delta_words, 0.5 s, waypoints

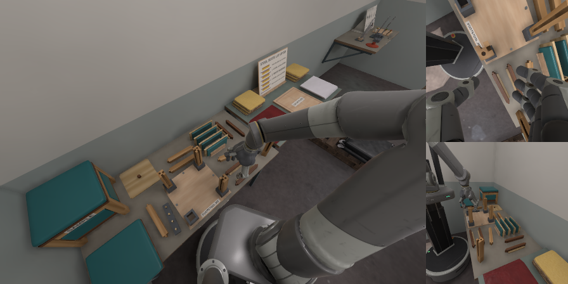R 119 685 336, -18 98 0, -20 -4 98, 74, tips 0 -49 176, 30 47 178, 0 48 178, -30 47 178. Base. Head 19 55. Camera 962, 0 82 58, 100 0 0

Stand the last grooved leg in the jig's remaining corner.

R right 97 down 4 away 85 tipnear 2 cw 47 tipright 4t500499500i500500500m500500500r500500500 B500500500
